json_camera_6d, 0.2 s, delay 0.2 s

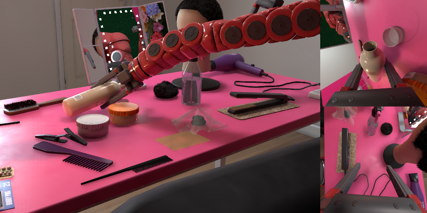R 318 -247 1290, -43 88 18, -48 -40 78, 80. L -182 -30 1138, -80 49 35, 49 87 -10, 53. Camera 1111, 2 -95 -30
{"right": {"position": [0.318, -0.247, 1.290], "rotation": [-0.764, -0.250, -0.595, -0.479, -0.397, 0.783], "gripper": 0.080}, "left": {"position": [-0.182, -0.030, 1.138], "rotation": [0.354, -0.094, 0.931, 0.486, 0.868, -0.097], "gripper": 0.053}}

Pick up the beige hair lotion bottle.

{"right": {"position": [0.318, -0.247, 1.290], "rotation": [-0.764, -0.251, -0.595, -0.479, -0.398, 0.782], "gripper": 0.080}, "left": {"position": [-0.182, -0.033, 1.136], "rotation": [0.339, -0.030, 0.940, 0.438, 0.890, -0.129], "gripper": 0.043}}
